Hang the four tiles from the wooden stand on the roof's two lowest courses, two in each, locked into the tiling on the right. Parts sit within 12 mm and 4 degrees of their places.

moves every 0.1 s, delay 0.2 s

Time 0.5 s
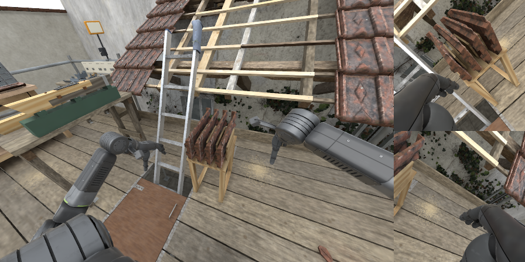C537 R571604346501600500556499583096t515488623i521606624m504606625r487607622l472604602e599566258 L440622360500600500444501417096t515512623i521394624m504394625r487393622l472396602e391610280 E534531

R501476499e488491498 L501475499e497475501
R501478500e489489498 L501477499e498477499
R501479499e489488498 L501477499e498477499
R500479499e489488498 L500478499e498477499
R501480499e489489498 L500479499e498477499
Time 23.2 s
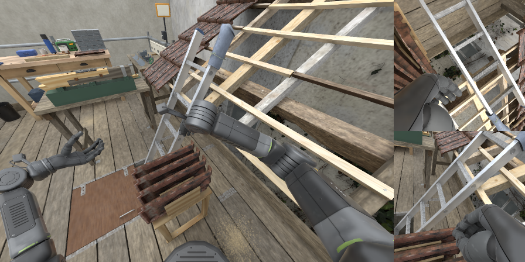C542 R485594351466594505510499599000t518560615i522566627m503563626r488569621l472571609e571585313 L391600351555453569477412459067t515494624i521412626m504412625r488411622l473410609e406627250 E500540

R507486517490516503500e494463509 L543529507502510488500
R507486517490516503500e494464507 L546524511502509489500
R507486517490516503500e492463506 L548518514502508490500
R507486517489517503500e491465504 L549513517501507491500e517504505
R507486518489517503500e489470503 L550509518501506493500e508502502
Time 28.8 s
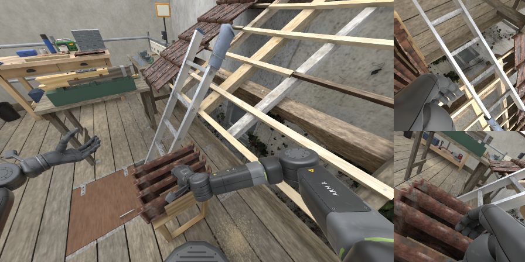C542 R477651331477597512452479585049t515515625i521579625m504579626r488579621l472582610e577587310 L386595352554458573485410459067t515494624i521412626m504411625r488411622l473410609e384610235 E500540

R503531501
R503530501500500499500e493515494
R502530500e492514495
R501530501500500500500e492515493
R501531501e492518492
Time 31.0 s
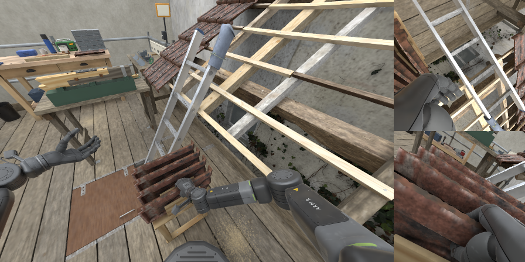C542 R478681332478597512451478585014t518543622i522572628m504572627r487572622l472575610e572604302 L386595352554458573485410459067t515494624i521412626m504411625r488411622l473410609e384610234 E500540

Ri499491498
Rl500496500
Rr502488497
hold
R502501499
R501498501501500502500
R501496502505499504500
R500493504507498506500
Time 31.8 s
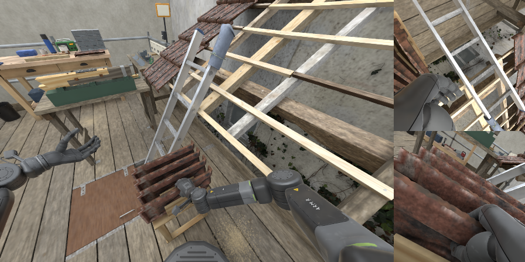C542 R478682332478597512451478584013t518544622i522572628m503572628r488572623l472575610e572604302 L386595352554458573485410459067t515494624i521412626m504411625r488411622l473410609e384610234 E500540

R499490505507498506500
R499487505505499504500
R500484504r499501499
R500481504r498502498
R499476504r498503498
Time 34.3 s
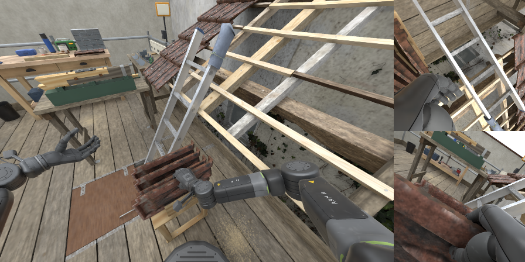C542 R478657332470593521449466579018t516537624i522572628m503569628r487571622l471573610e581595304 L387595351554458573485410459067t515494624i521412626m504411625r488411622l473410609e384610233 E500540

Re495493505
Re494495504
Re494496504
Re495496504
R502490500e495496503
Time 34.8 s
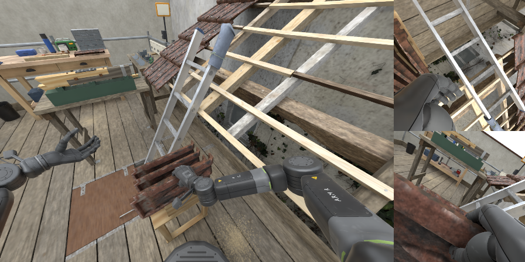C542 R478652332470593521449466579018t516537624i522572628m503569628r487571622l471573610e582593306 L387595351554458573485410459067t515494624i521412626m504411625r488411622l473410609e384610234 E500540

R502486500e494494504
R502478500e496489506
R502468501e497483509
R501461501e497478511
R502457500e497474511
R501452501e497471511
R501448501e497468512
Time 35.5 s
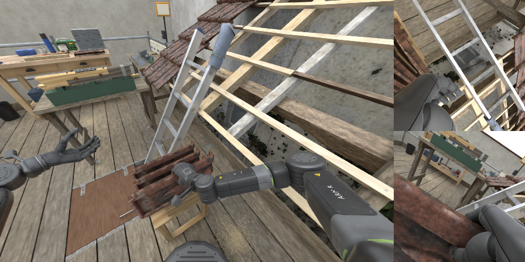C542 R478645332470593521449466579018t516537624i522572628m503569628r487571622l471573610e583589307 L387595351554458573485410459067t515494624i521412626m504411625r488411622l473410609e384610233 E500540

R501445501e497465512
R501441501e497462511
R501438502l500497500e497460509
R503441505498503501500r501499500e496460508
R505447510495508502500r501498500l501496500e494464507
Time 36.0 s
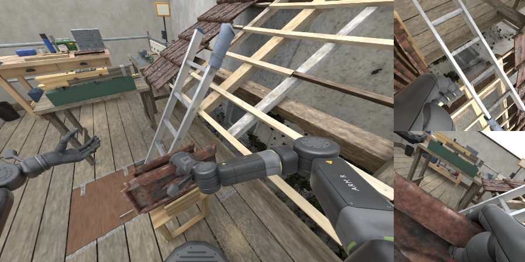C542 R477625332470593521449466579018t517537624i521573628m503568628r487570621l471572610e584576312 L387595351554458573485410459067t515494624i521412626m504411625r488411622l473410609e384610234 E500540

R507456515492513502500r502497500e492471506
R508465518491516503500r501497500e491477505
R507472519490516503500e490483504
R507474518490516503500e490486504
R507474518490516504500e490486503
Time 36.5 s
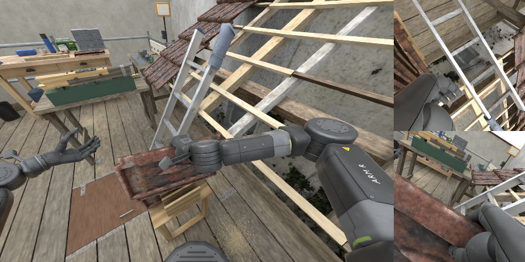C542 R479606336471594517463473589018t517537624i521573628m503568628r488569622l471572610e583562314 L387595351554458573485410459067t515494624i521412626m504411625r488411622l473410609e384610234 E500540

R508474517490516504500e490485503
R508473517490516504500e490485503
R508473518489516503500e488486504
R508473518489516504500e489486503 L509507500501502498500
R508474517489516504500e488486503 L523522501502506492500
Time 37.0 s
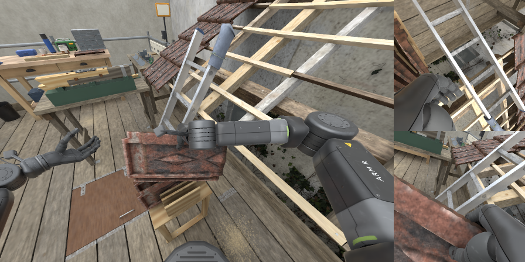C542 R482599345470595509492487599019t516536625i521573628m503569628r488569622l471572610e580559315 L387595351554458573485410459067t515494624i521412626m504411625r488411622l473410609e384610234 E500540

R508474517489516504500r499499499e487487503 L534533501502509488500
R508474518489516504500r498498499e487487503 L539536501502510487500
R508474518489516504500r498496498e486488503 L540532502502510487500
R509473517489517504500r499494498e487486502 L543529505502510488500
R509474516489516504500r500492497e486487502 L546523509502509489500
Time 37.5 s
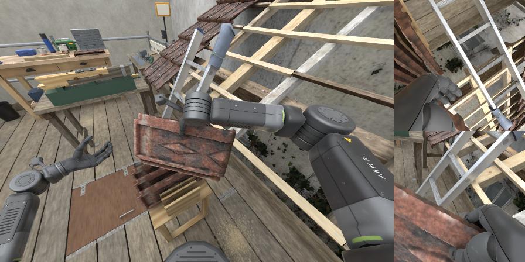C542 R485592353466594502520505598023t515535625i521575628m503572628r487572622l471572610e576555316 L398606351555448566469414459067t515494624i521412626m504411625r488411622l473410609e393619236 E500540

R509474517489516504500r502488497e485487502 L548517512502508490500
R509475517489516504500e484487502 L549513514501507491500
R509474517490516504500e485486501 L548508516501506493500
R509474517490516503500r502495499l500497500e482487501 L549505517501505494500
R509476516490516503500r503491498l500498500e483487500 L550502518501505494500
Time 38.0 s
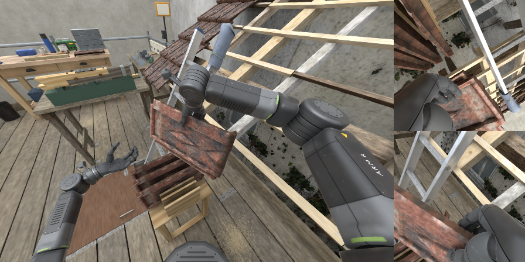C542 R488585361461592495546524585031t517531626i521579628m502576629r486573622l472570610e570551317 L421618356552435555446425463067t515494624i521412626m504411625r488411622l473410609e407628244 E500540

R507497515490516502500t501511494r501501501e481491501 L548500520501505494500
R506499517490516502500r499502501 L548500522500504495500
R506494518490516502500r499503501 L548500522500504495500
R508488517490516502500 L548500521500504495500
R507491513493512502500 L538499516501504496500
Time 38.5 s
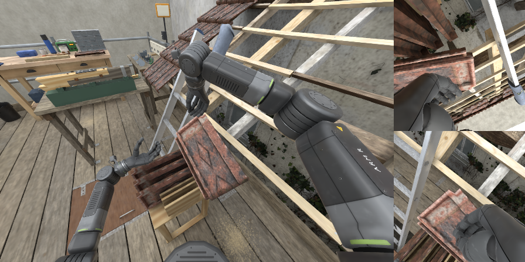C542 R491577371454589493566539564000t518560616i522567627m504563625r488567621l472567610e562546318 L445619366549428549435432466067t515494624i521412626m504411625r488411622l473410609e419632256 E500540

R504495507496506502500 L521499508
R502499502499502500500
hold
hold
hold
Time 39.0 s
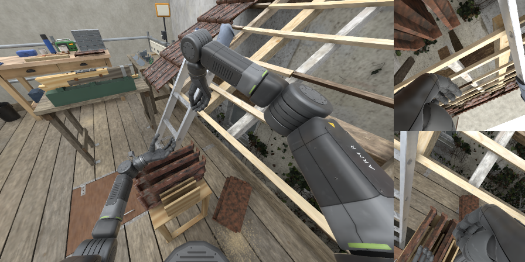C542 R493573375450586492575547547000t518561616i522567627m504563625r488569622l472567610e556543318 L460619372548425546429436469067t515494624i521412626m504411625r488411622l473410609e428632263 E500540

hold
R497509497503493499500t497474508i499496498m500501500r500495500l501499499 L490505488502496506500t500494500i500504500m500506500r500506500l500505500
R493518492507486498500t497469509i499502499m500507500r500501500l501505499 L478510475505492512500t500490500i500510500m500511500r500511500
R491523489509482498500t498466507i500509499m500512500r500508500l501509499 L472514467507490515500t500495500i500501500m500501500r500505500l500504500
R491522489509482498500t499473502i500514500m500513500r500510500l500513500 L473512468508491515500t501486498i500506499m500503499r500504500l500504500
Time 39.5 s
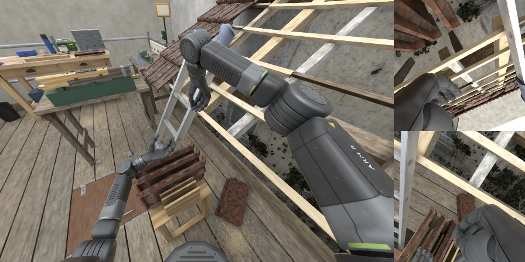C542 R493574375451587492574546550000t518556617i521566627m504563625r488568622l472567610e556543318 L459619370549426546432435467065t515493624i521413626m504413625r488413622l473412609e427633261 E500540

R491522490509482497500m500510500r500510500 L474513468508491515500t500498500i500504500m500503500r500502500l500505500
R492523490509483497500l499506500e510509500 L474513469507491515500t500494500i500505500
R491523489509482497500t500496500r500503500 L474513468507491515500t501484497i500510499m500508499
R492523489508482497500l500501500 L473512468508491515500t500499500i500502500m500501500
R491522489508482497500 L473512468508490514500t499507501i500498500
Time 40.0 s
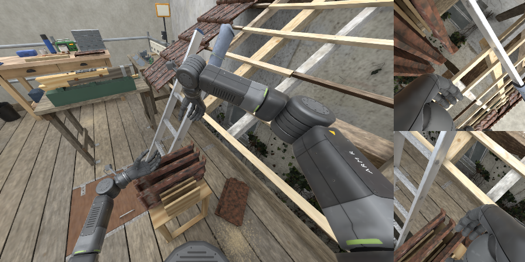C542 R488586369459591492555532577047t515516624i521579626m504579626r488579622l473581609e564551318 L445626353560435547458425449045t515482624i521422626m504421625r488421622l473420609e421635240 E500540

R491522490509483498500 L474512468507490514500
R491522490509483498500 L475513468507491514500
R491522490509482497500 L474513468507491515500
R491523490509482497500 L474513468508491515500
R491523490509483498500 L474512468508491515500
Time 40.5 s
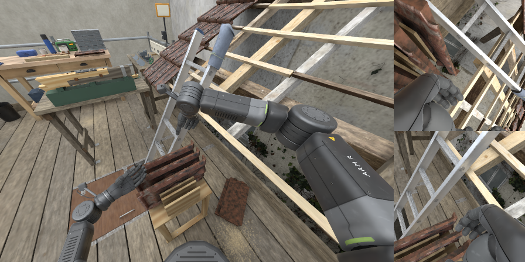C542 R483597363466594495529516594050t515514624i521579626m504579626r488580622l473582609e568557318 L431633336568446550488426434046t515483625i521423625m504422625r488421622l473420609e422633222 E500540

R492523489508483498500e503508499 L475513469507491515500e505492473
R492522489508483497500 L477514471507490514500e503491474
R491522489509482497500 L479516473507490514500e502492478
R491523489509482497500 L482519476508491515500e504494483
R492523490509483498500 L485522481508491515500e506497490
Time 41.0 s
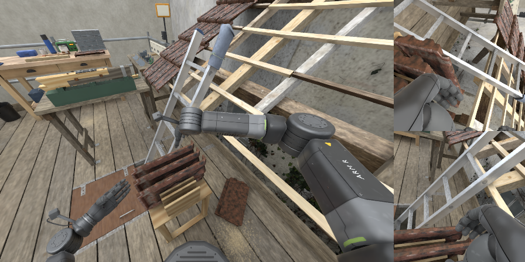C542 R478609357472596500498500600050t515514624i521579626m504579626r488580622l473582609e571562318 L417641320572458555519436426046t515484625i521422625m504422625r488421622l473420609e425630208 E500540

R492524489509483498500 L489525485507491515500
R492528489508483497500 L493529490507490515500
R491533489508483497500 L497533495507490515500
R493543492507486498500e495523496 L502537501507490515500
R495552495505490499500e495529494 L506540505507491515500
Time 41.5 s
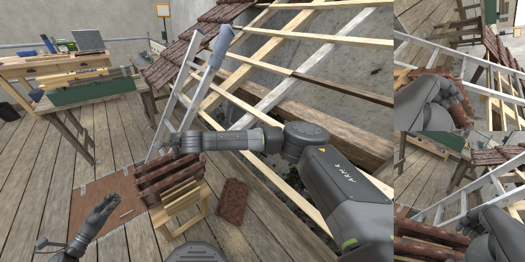C542 R473622352477597507467485593050t515514624i521579626m504579626r488580622l473582609e572569317 L410653310572469562547455424046t515484625i521422625m504422625r488421622l473420609e431630204 E500540

R498557497503494499500e492534492 L510544509507491515500
R500555499e491534491 L512547512507491516500
R501534500 L513546513507491516500
R501513501 L512543512506491514500
L508528507504494509500
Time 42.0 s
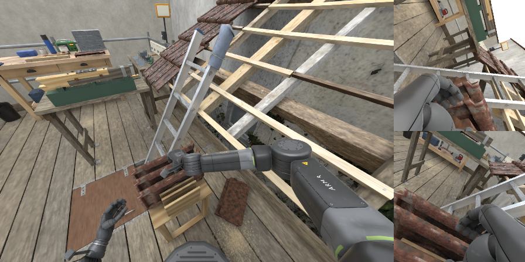C542 R471647349478597511451479585050t515514624i521579626m504579626r488580622l473582609e569583314 L412676313567479571568480429046t515484625i521422625m504422625r488421622l473420609e442636221 E500540

L504512503
hold
L501500500499500501500
R501500501
hold
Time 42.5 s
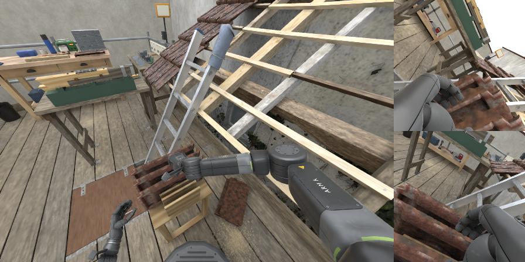C542 R471651349478597511452479585050t515514624i521579626m504579626r488580622l473582609e569586313 L415688316564483575576494435046t515484625i521422625m504422625r488421622l473420609e441638234 E500540

hold
hold
R500499500 L501499500
hold
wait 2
R501513501
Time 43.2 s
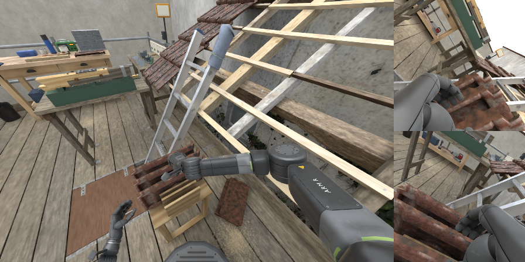C542 R470650348478597511452479585050t515514624i521579626m504579626r488580622l473582609e569586313 L415688316564484575576494435046t515484625i521422625m504422625r488421622l473420609e441638233 E500540

R502525501
R503532500
R502530501e494517493
R501531501e492516493
R501531501e491517492
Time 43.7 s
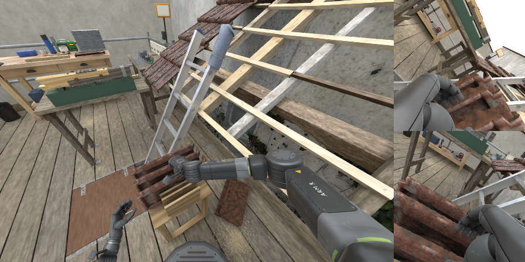C542 R471658348478597511452479585050t515514624i521579626m504579626r488580622l473582609e568591311 L415688316564484575576494435046t515484625i521422625m504422625r488421622l473420609e441638233 E500540

R501530500e491518491
R501530500e491518490
R501531500e490518489
R500529501e490517489
R501518501e493511493
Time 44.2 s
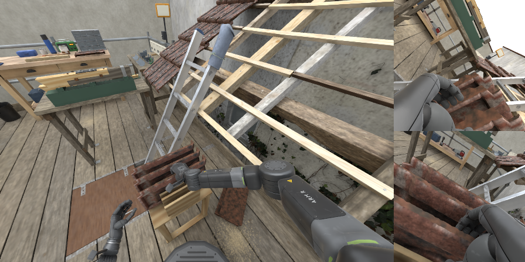C542 R471674348478597511451479585050t515514624i521579626m504579626r488580622l473582609e564600307 L415688316564484575576494435046t515484625i521422625m504422625r488421622l473420609e441638233 E500540

hold
hold
Rl500499500
hold
Rt502516500i501492500m500492500r500491500l500501500
Rt501518500i501494501m500492501l500501500
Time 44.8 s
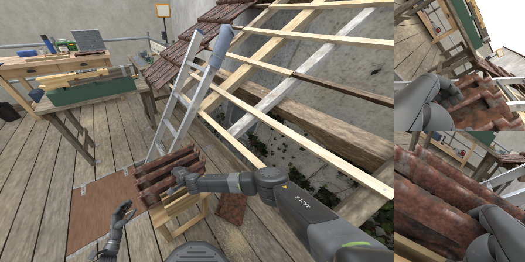C542 R471681349478597511451479585050t515514624i521579626m504579626r488580622l473582609e561604304 L415688316564484575576494435046t515484625i521422625m504422625r488421622l473420609e441638233 E500540

Rt502523497i501494501m500492500r500492500l500494500
Rt503523495i500494501m500492500r500490499l499489501
Rt504522494i500494501m501491499r500489498
R502503498t503518494i500494500m501491499
Rt503522491i500492499r500490498
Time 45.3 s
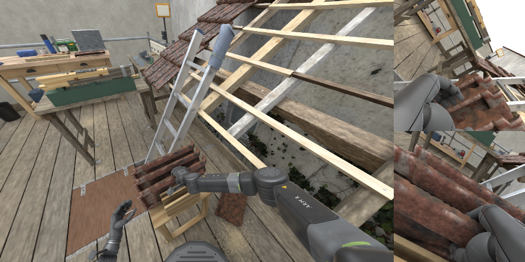C542 R471681349478597512451479584016t518542622i522573627m503572627r487573622l472576610e561604304 L415688316564484575576494435046t515484625i521422625m504422625r488421622l473420609e442638233 E500540

Rt503523490
hold
Ri500491499m500491498l500495500
hold
Rt502521490
hold
R502502498498502501500
R501500500501500503500
R500497502504499505500
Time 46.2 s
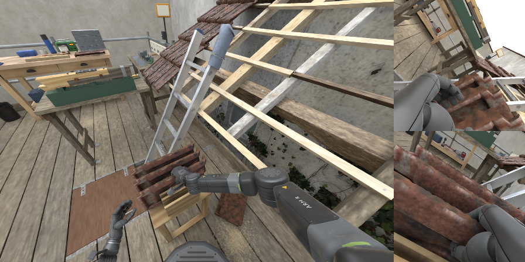C542 R471681349478597512450478584014t519544622i523573628m504572627r487572623l472576610e562604304 L415688316564484575576494435046t515484625i521422625m504422625r488421622l473420609e441638233 E500540

R499494503506498506500
R499492504507498506500
R499489504505499504500
R499485504
R499482504l500498500
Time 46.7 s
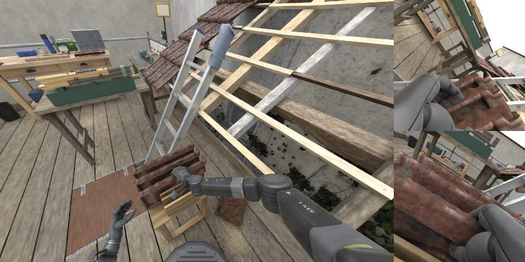C542 R470681349471594518448468579014t519542623i523572628m504569627r486569622l472573610e564608300 L415688316564484575576494435046t515484625i521422625m504422625r488421622l473420609e442638233 E500540

R499477503l500496500
R499473501l500494500
R499469500l500494500e506483512
R500467501501500501500l500494499e506480514 L501499499
R501467501
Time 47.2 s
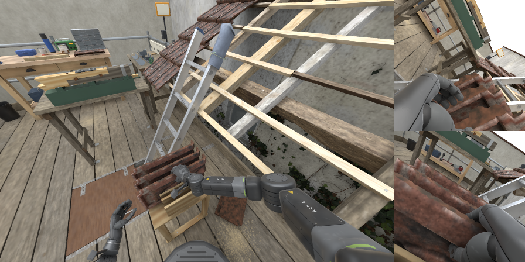C542 R470676349470593520448466579016t518539623i523571628m504568627r487567622l471570610e567607300 L416688315564484575576494435046t515484625i521422625m504422625r488421622l473420609e442638232 E500540

R501465501
R503455500
R502453500
R501456500e502476514
R502466500e499480512
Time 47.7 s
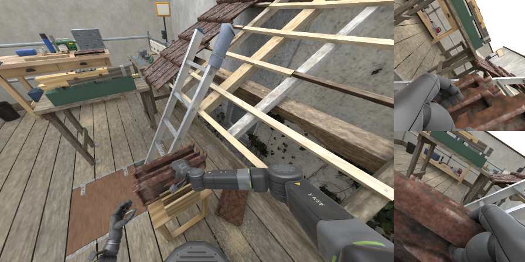C542 R470662349469593520448465578016t518538624i523570628m504567627r487567622l470569610e571600304 L416688315564484575576494435046t515484625i521422625m504422625r488421622l473420609e442638232 E500540

R501469501e498482510
R501477500e497486508
Re495490506
R502488501e494493506
Re495494505
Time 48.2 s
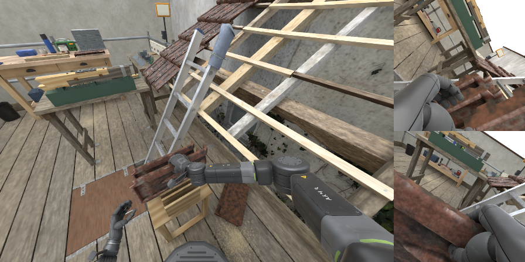C542 R470653349469593520448465578016t518538624i523570628m504567627r487567622l470569610e573594307 L416688315564484575576494435046t515484625i521422625m504422625r488421622l473420609e442638232 E500540

Re495494505
Re495494504
Re495494504
Re495494504 L505497504
Re495494504 L513494511499501501500
Re495494504 L520493515498501501500e510500494
Re495494504 L524495516e507500494
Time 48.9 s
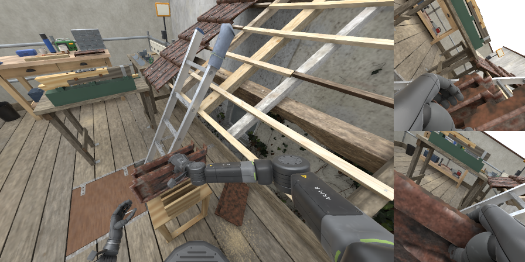C542 R470653350469593520448465578016t518538624i523570628m504567627r487567622l470569610e573594308 L416688316564484575576494435046t515484625i521422625m504422625r488421622l473420609e443638232 E500540

Re495494504 L525498515499500501500e505500497
Re495494504 L525499515e505500501
Re495494504 L525500515e504500503
R502489500e495494504 L525500515e504500504
Re495494504 L520500511e503500504
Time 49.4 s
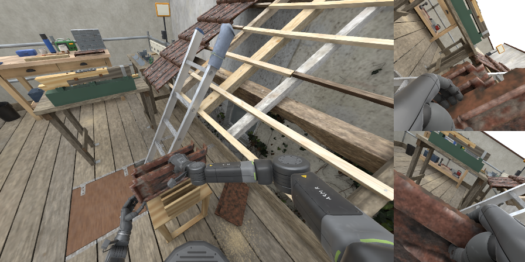C542 R470653350469593520448465578016t518538624i523570628m504567627r487567622l470569610e573593308 L427686323565486575575494434046t515484625i521422625m504422625r488421622l473420609e447638230 E500540

Re495494504 L511499505e501500502
Re495494504
Re495494504
Re495494504
Re495494504
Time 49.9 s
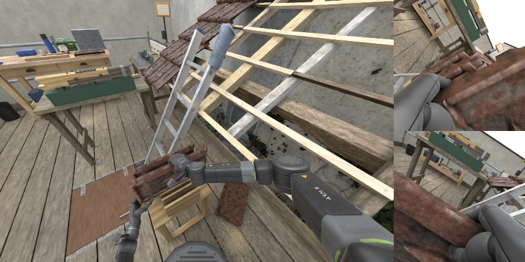C542 R470653349469593520448465578016t518538624i523570628m504567627r487567622l470569610e573593308 L435686328565486575575494434046t515484625i521422625m504422625r488421622l473420609e449638231 E500540

Re495494504 Ll500499500
Re495494504
Re495494504
Re495494504
Re495494504
Re495494504
Re495494504
Re495494504
Re495494504
Re495494504 Lt502491500i500508500m500508500r500507500l500507500
Re495494504 Lt501485501i501506501m500506502r499508500l499512500
Re495494504 Lt503478497i501506501m500506501r500508500l500512500
Re495494504 L501499499t503477496i502506501m500508500r500508500
Re495494504 Lt503474492m500509499l501507500
Re495494504 Lt501476492i502506501m500508499l502509499
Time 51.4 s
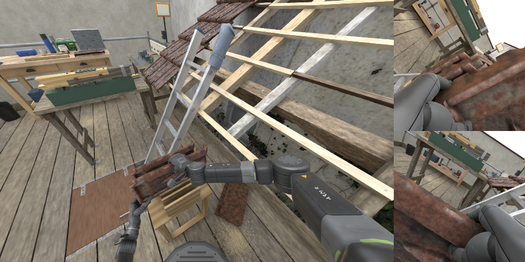C542 R470653349469593520448465578016t518538624i523570628m504567627r487567622l470569610e573593308 L434686328565486575575494434027t517470625i522427626m504428627r487429622l472429609e449638231 E500540

Re495494504 Lt500476491i500506500m500508498r500505499l502509499
Re495494504 Lt499475490i499506500m500510497r501506499l503510498
Re494495504 Lt498475490i498508499r501507498l503510498
Re494495504 Li497508499r501507498
Re494495504
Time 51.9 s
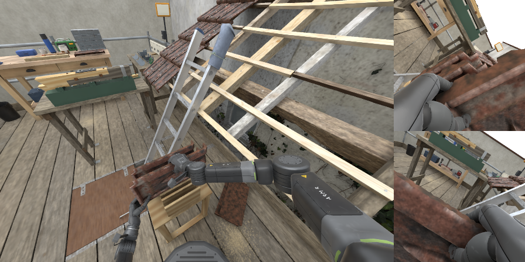C542 R470653350469593520448465578016t518538624i523570628m504567627r487567622l470570610e573593307 L434686328565486574574494433016t518464624i523430628m504435627r487434622l472432609e448638231 E500540

Re494495504
Re494495504
Re494495504
R502484499e495492506 L502494499
R502474499e497485508 L502485499e503499482
R502464499e498479510 L502475500e500497474
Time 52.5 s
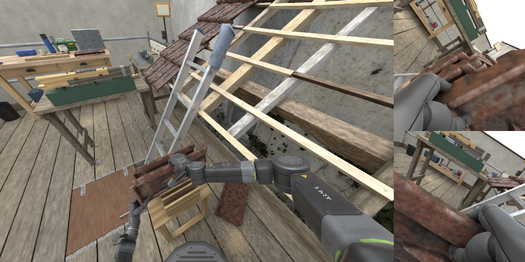C542 R470653350469593520448465578016t518538624i523570628m504567627r487567622l470570610e573593307 L434686328566486574574495433015t518464625i520433627m503436626r488435622l472433609e448638231 E500540

R501458500e498475511 L501469501e497496473
R503458499499502498500e498472512 L503468499499499498500e494495470
R505458496496503497500e498467513 L507469495497501495500e491493467
R508459493493504495500e496463513 L511471490494504492500
R510462491490506493500e494462512 L513473486493507489500
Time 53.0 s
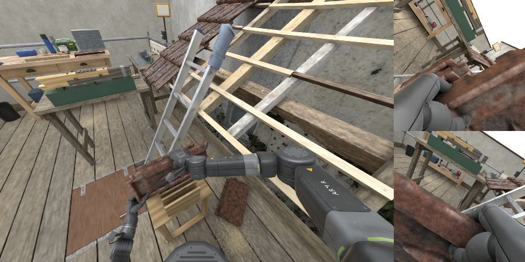C542 R470641349470593520448467579016t518538624i523570628m504567627r487567622l470570610e575586311 L435675327566485573573494432015t518465625i520433627m503437626r488436622l472435609e446636220 E500540

R509464492489508493500e490463511 L512474486492510487500
R507464496489510493500e487466509 L507474491492511487500
R503462501490511494500e484467508 L502472500494513487500
R501461507491512496500e482470507 L497472509496514487500i500504499r500498500l500497500e457492506
R501467509493511497500e484477505 L496477512497512489500i500506499r499496500l499495501e470496511
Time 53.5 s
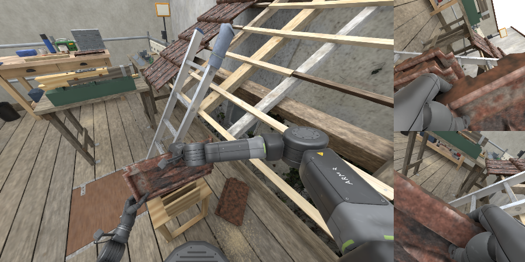C542 R474628345481598506455486588016t518538624i523571628m504567627r487567622l470569610e574570316 L440661321574481565559473424014t516465625i520435627m503437626r488436622l472435609e432630204 E500540

R501477507e489485503 L498487507i500507499m501509497r499496500l497494501
Re493490502 Li500510498m501511496r499499500
Re496494501 Lt502478491r500502500l500501500
R502488503e496495501 Lt503477491l502503499
Re495494501
